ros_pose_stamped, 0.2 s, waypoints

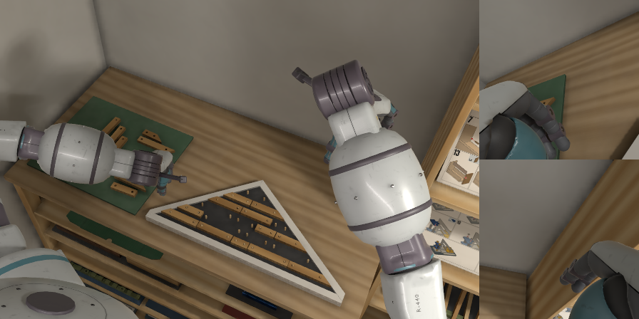R 716 60 568, 0 0 -100, 100 0 0, 119, tips 21 -14 152, 30 130 154, 6 130 155. L 507 522 86, -2 1 -100, -66 -75 1, 26, tips 22 -35 154, 33 -81 155, 10 -81 155. Base. Camera 54 -342 1391, 41 48 -78, 78 -62 3
right_pose: {position: {x: 0.7161, y: 0.0602, z: 0.5682}, orientation: {x: -0.707, y: -0.707, z: -0.001, w: 0.001}}
right_gripper: {position: 0.1190}
right_thumb: {thumb_x: 0.0213, thumb_y: -0.0136, thumb_z: 0.1519}
right_index: {index_x: 0.0299, index_y: 0.1296, index_z: 0.1536}
right_middle: {middle_x: 0.0057, middle_y: 0.1303, middle_z: 0.1545}
left_pose: {position: {x: 0.5070, y: 0.5224, z: 0.0857}, orientation: {x: -0.935, y: 0.354, z: 0.013, w: 0.002}}
left_gripper: {position: 0.0260}
left_thumb: {thumb_x: 0.0220, thumb_y: -0.0346, thumb_z: 0.1536}
left_index: {index_x: 0.0333, index_y: -0.0812, index_z: 0.1549}
left_middle: {middle_x: 0.0096, middle_y: -0.0809, middle_z: 0.1547}
base: {forward: 0.0000, left: 0.0000, turn_left: 0.000}

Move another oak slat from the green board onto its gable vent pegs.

right_pose: {position: {x: 0.7162, y: 0.0602, z: 0.5683}, orientation: {x: -0.707, y: -0.707, z: -0.001, w: 0.001}}
left_pose: {position: {x: 0.5036, y: 0.5883, z: 0.0869}, orientation: {x: -0.967, y: 0.254, z: 0.013, w: 0.003}}
left_gripper: {position: 0.0259}
left_thumb: {thumb_x: 0.0219, thumb_y: -0.0343, thumb_z: 0.1529}
left_index: {index_x: 0.0332, index_y: -0.0811, index_z: 0.1550}
left_middle: {middle_x: 0.0095, middle_y: -0.0810, middle_z: 0.1546}
base: {forward: 0.0000, left: -0.0001, turn_left: 0.000}
